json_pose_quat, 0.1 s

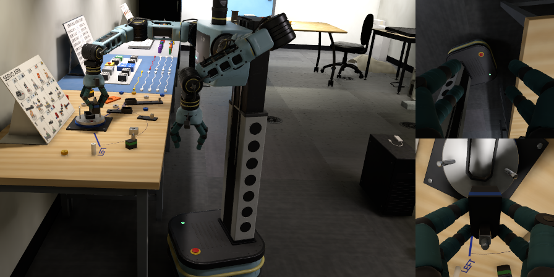R 552 -102 108, 0 0 -100, -97 -25 0, 27, tips 19 -21 130, 19 22 131, -19 21 130, -19 -21 130. L 280 437 136, -6 -17 -98, 94 -34 0, 54, tips 19 35 131, 19 -35 131, -19 -35 131, -19 35 131. Base. Camera 627 1693 674, -29 -88 -37, -96 29 6
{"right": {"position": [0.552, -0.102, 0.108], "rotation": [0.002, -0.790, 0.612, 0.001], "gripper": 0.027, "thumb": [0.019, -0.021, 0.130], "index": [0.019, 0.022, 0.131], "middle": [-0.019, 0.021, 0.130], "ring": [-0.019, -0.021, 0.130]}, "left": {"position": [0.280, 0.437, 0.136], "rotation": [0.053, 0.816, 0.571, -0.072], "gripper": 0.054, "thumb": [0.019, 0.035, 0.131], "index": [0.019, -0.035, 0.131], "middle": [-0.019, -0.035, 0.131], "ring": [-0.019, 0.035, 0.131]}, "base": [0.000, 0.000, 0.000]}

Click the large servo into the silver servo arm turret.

{"right": {"position": [0.568, -0.139, 0.107], "rotation": [-0.001, -0.743, 0.669, -0.003], "gripper": 0.013, "thumb": [0.019, 0.000, 0.121], "index": [0.019, -0.013, 0.113], "middle": [-0.019, -0.012, 0.113], "ring": [-0.019, 0.011, 0.113]}, "left": {"position": [0.280, 0.438, 0.136], "index": [0.019, -0.035, 0.132], "middle": [-0.019, -0.035, 0.132], "ring": [-0.019, 0.035, 0.132]}, "base": [0.000, 0.000, 0.001]}
